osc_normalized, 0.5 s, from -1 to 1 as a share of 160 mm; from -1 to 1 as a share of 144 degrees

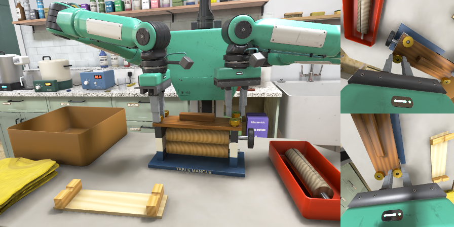R 543 -116 147, -1 0 -100, 99 -13 -1, 25. L 510 92 149, 0 0 -100, 21 -98 0, 25. Base. Camera 1138 32 334, -94 -18 -29, -17 98 -5

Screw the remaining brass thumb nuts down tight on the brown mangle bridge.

[0.000, 0.000, 0.000, 0.000, 0.000, 0.000, 0.63, -0.002, -0.005, -0.006, 0.002, 0.000, -0.131, 0.61, 0.000, 0.000, 0.000]
